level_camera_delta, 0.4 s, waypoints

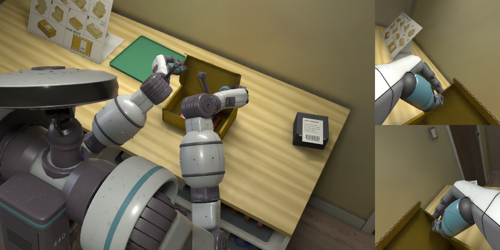R 202 1188 1121, 10 56 82, 99 0 -12, 0, tips 23 46 153, 29 68 154, 6 64 154. L 7 1184 1228, 65 56 52, 62 0 -78, 0, tips 25 -47 153, 31 -69 155, 6 -65 154. Base. Camera 2206, 2 78 63, 100 -3 0

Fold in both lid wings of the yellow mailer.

R480530470522496498500t498517494i500487495m500495498 L490530460512502483500t498482494i499513495m500507496 B499500500
